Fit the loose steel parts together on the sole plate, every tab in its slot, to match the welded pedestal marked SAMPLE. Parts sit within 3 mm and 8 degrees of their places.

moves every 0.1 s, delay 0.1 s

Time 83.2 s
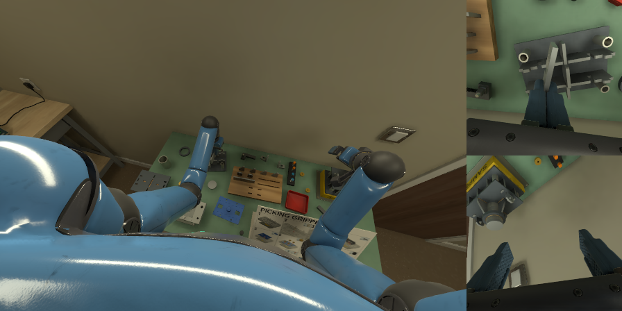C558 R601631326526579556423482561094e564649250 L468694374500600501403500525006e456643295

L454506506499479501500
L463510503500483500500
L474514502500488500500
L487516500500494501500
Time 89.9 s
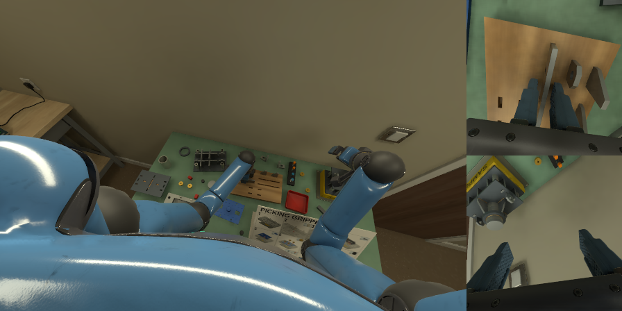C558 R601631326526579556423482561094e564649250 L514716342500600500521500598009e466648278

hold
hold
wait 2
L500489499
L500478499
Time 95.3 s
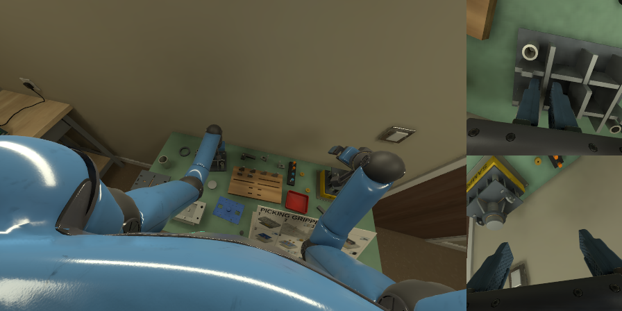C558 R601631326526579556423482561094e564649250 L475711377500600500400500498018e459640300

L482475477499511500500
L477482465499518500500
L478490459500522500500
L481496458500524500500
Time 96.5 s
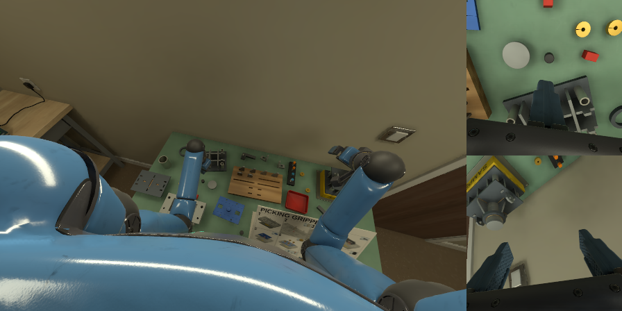C558 R601631326526579556423482561094e564649250 L459702348500600500412500548000e451651269

hold
B500504501
B499512504
B498521507
B497529510
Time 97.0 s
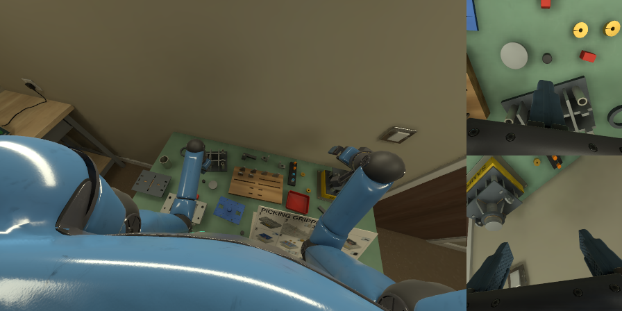C558 R600631326526579556423482561094e561649251 L458702348499600500412499548000e447651269

B497536513
B496542515
B496547516
B496551517
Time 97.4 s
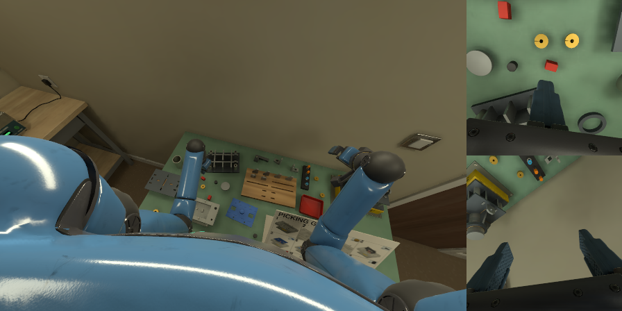C558 R600631326526579556423482561094e564649250 L459702348500600500412500548000e451651269

B495553518
B495554519
B495554519
B495553518
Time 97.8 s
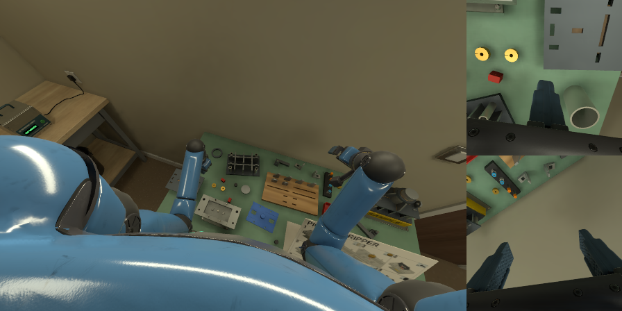C558 R600631326526579556423482561094e561649251 L459702348500600500412500548000e447651269

B495550517
B496546516
B496540514
B497534512
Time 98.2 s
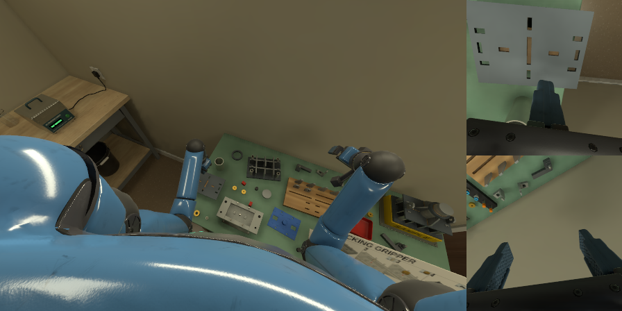C558 R601630326527579556423483561094e565649250 L459703348500600500412500548000e452651269

B498527509
B499519506
B499510504
hold
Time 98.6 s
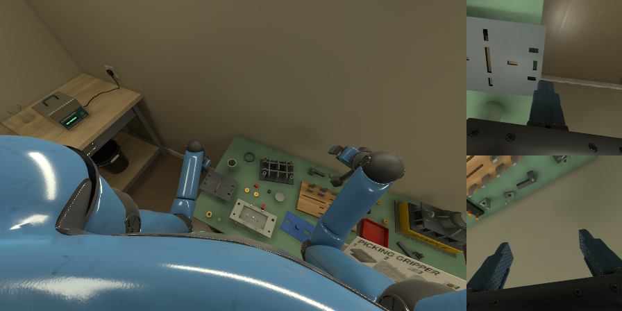C558 R601630326527579556423483561094e566649250 L459703348500600500412500548000e452651269

hold
L502498499
hold
hold
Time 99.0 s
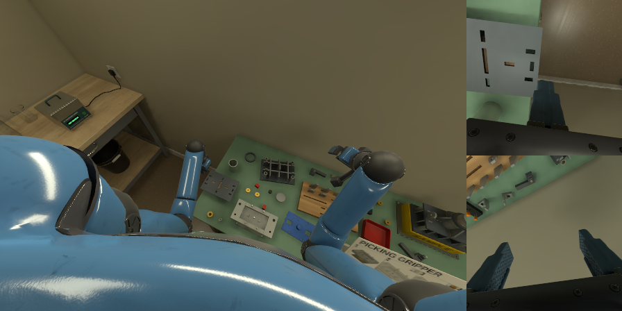C558 R600631326526579556423482561094e564649250 L458702348500600500412500548000e450651269

hold
R490505500499499501460 L492505497499497499500
R481513499497497503460 L488509493499494498500
R470522498495496505460 L491512493499495498500
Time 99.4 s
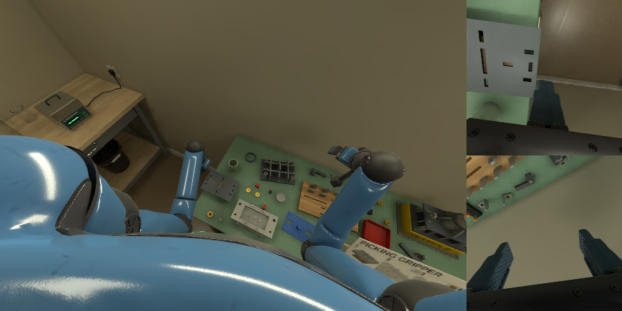C558 R599632326526579555423482561094e564649249 L458703347500600499412501547000e451651268

R460528497494495506500 L496513496500497498500
R452533498492494507460 L499508499500499499500
R450535498491493508460 L499503500
R450536498491493507460
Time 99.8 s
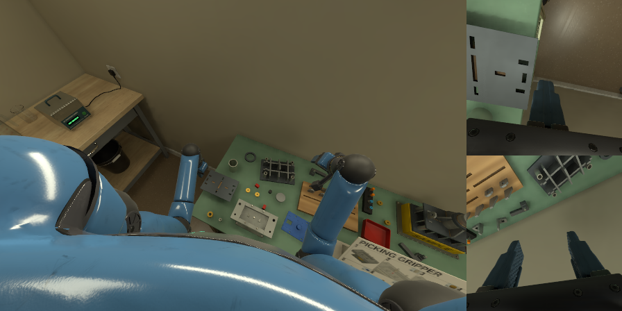C558 R579645325513587548420481556054e557651242 L455708346503600499409503542000e450651267

R450536498490494506460
R451536498490494506460
R451537498490494505460
R451537498490495504500
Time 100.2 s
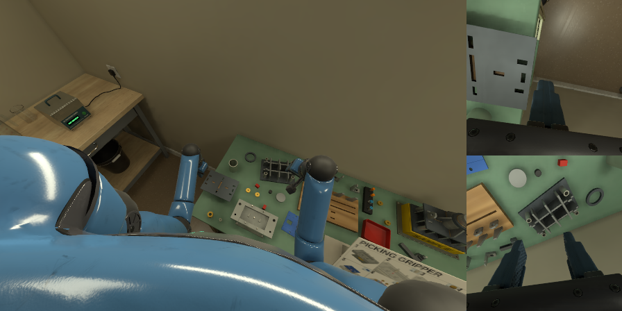C558 R560660324503593536417482552054e554651238 L455708346503600499409503542000e450651267

R452537498490495504500
R452538499490495503460
R452537500490495502500
R452537500491496501500
